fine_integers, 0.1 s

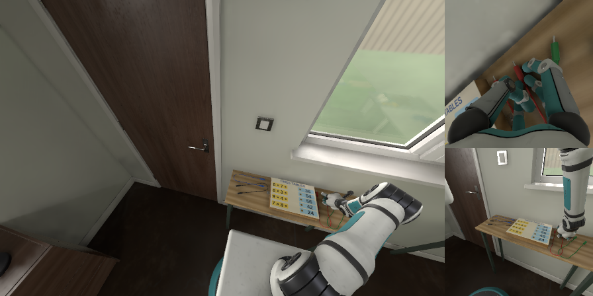R 630 -393 23, 64 -6 -77, -76 7 -64, 27, tips 0 28 100, 23 -8 147, 11 15 147, -11 15 147, -23 -8 147. Base. Camera 19 204 1017, 65 17 -74, 25 -97 0
62992,-39255,2293,-17452,19033,-6943,2731,0,2784,9966,2333,-771,14695,1113,1482,14686,-1124,1481,14687,-2333,-769,14696,0,0,0

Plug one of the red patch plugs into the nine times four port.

63002,-39264,2278,-17456,19034,-6945,1899,0,2751,9959,2378,-808,14697,563,781,14436,-525,780,14437,-2378,-805,14697,1,0,-1
